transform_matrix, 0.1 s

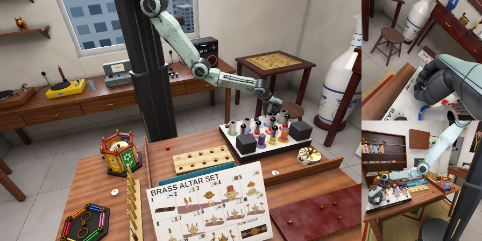R 540 444 85, 0 -1 -100, 33 94 0, 19, tips 19 35 149, 31 75 150, 9 73 150, -13 52 68. Base. Camera 1054 -603 818, -68 47 -56, 62 78 -10
matrix: -0.942 0.334 0.003 0.540 0.334 0.942 -0.006 0.444 -0.005 -0.005 -1.000 0.085; gripper: 0.019; thumb: 0.019 0.035 0.149; index: 0.031 0.075 0.150; middle: 0.009 0.073 0.150; ring: -0.013 0.052 0.068
base: 0.000 0.000 0.000

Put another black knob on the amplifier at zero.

matrix: -0.943 0.334 0.004 0.541 0.334 0.943 -0.005 0.444 -0.006 -0.003 -1.000 0.086; gripper: 0.004; thumb: 0.021 0.049 0.145; index: 0.030 0.069 0.148; middle: 0.008 0.066 0.148; ring: -0.013 0.051 0.068
